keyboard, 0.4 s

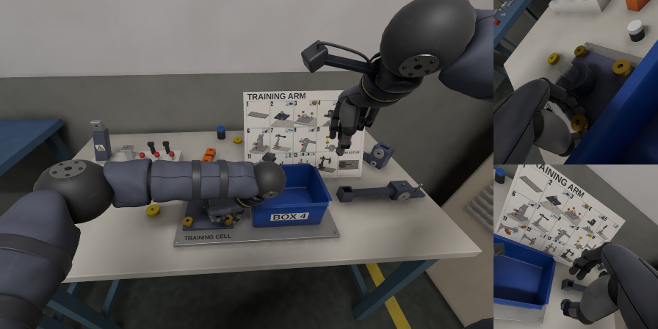R 186 232 349, 0 100 0, 21 0 98, 38, tips 15 20 124, 23 73 125, 6 73 125, -10 40 66, -21 39 59. L -53 483 343, 0 100 0, 95 0 -32, 20, tips 16 -28 124, 24 -63 126, 6 -63 125, -10 -41 61, -21 -40 55. Base. Head -13 40. Camera 523, 0 64 76, 100 0 0

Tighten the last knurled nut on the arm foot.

L> d1 f1 e43 x15 thumb 0 -4 -1 index 0 3 0 middle 0 1 -1 ring 0 -1 -4 little -1 -1 -3
